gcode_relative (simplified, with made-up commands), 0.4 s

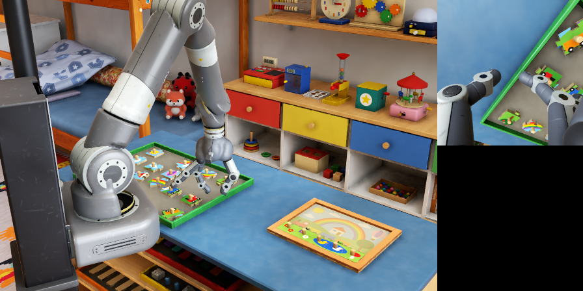R 439 262 87, 0 0 -100, -80 60 0, 29, tips 0 -27 176, 30 125 157, 0 25 178, -30 118 163. Base. Camera -130 -1078 845, 37 84 -39, 91 -40 -2

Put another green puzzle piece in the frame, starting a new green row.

G91 G1 X-40.0 Y68.4 Z-10.5 A-0.5 B0.0 C13.0 S28.5
M100 (ring) 0.0 2.7 -2.2
